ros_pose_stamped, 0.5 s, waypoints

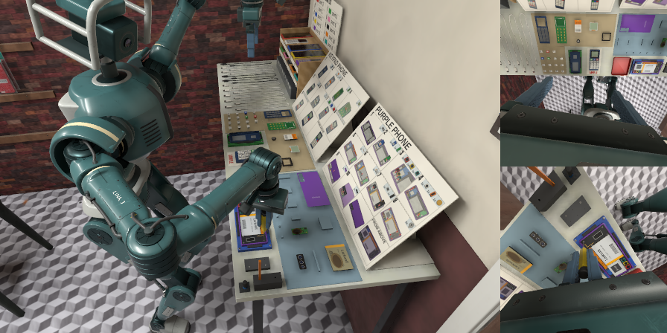R 453 -201 97, 0 0 -100, -97 23 0, 13. L 381 263 401, 0 0 -100, 0 -100 0, 110. Base. Camera 488 -760 776, -9 75 -65, 99 11 -2
right_pose: {position: {x: 0.4534, y: -0.2012, z: 0.0969}, orientation: {x: 0.622, y: -0.783, z: 0.002, w: 0.002}}
right_gripper: {position: 0.0128}
left_pose: {position: {x: 0.3806, y: 0.2632, z: 0.4012}, orientation: {x: 1.000, y: 0.000, z: 0.001, w: 0.000}}
left_gripper: {position: 0.1100}
base: {forward: 0.0000, left: 0.0000, turn_left: 0.000}

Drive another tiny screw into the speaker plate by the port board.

right_pose: {position: {x: 0.4524, y: -0.2012, z: 0.0929}, orientation: {x: 0.093, y: -0.996, z: 0.001, w: 0.002}}
right_gripper: {position: 0.0000}
left_pose: {position: {x: 0.3814, y: 0.2633, z: 0.4004}, orientation: {x: 1.000, y: 0.000, z: 0.000, w: 0.000}}
base: {forward: 0.0001, left: 0.0000, turn_left: 0.000}
